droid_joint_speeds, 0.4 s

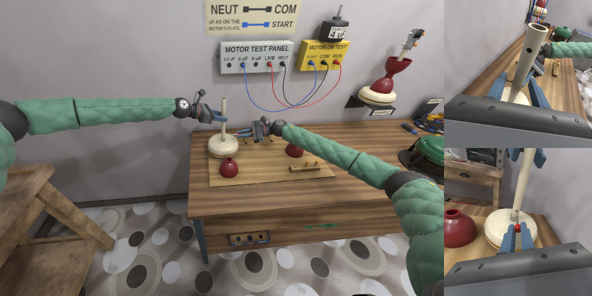R joints 51 48 -62 88 -40 47 -109, 853 -172 117, 15 96 -23, 90 -4 42, 13. L joints 90 34 -104 96 134 -14 130, 857 -85 230, 25 -88 -40, -96 -27 0, 46. Torso joints 702. Base. Head -6 41. Camera 149 -11 667, 74 -7 -67, -10 -99 0

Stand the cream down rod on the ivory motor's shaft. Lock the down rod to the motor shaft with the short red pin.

[0.00, 0.00, 0.00, 0.00, 0.00, 0.00, 0.00, 1.00, 0.00, 0.01, 0.00, 0.01, 0.00, 0.00, 0.00, 0.58, 0.000, 0.000, 0.000, 0.000, 0.00, 0.00]
